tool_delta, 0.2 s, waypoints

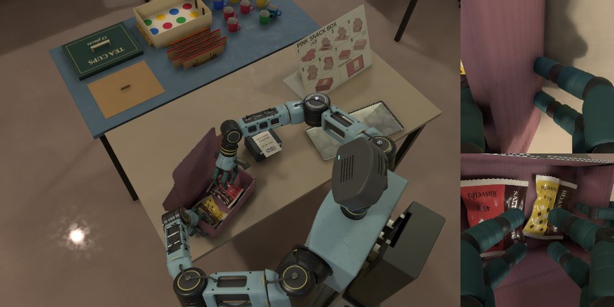R -51 1327 689, -13 90 -42, -51 -43 -75, 20, tips 19 -19 131, 19 17 131, -19 18 131, -19 -18 131. L -166 1437 571, 20 93 30, -55 36 -76, 4, tips 18 3 127, 19 -17 129, -19 -17 129, -19 3 127. Base. Camera 2224, -2 85 52, 100 2 0

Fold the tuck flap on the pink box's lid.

R503455446475512542507t500497500i500504500m500504500r500496500 L500502507500500500496t500490495i500522490m500522490r500482489 B500500500
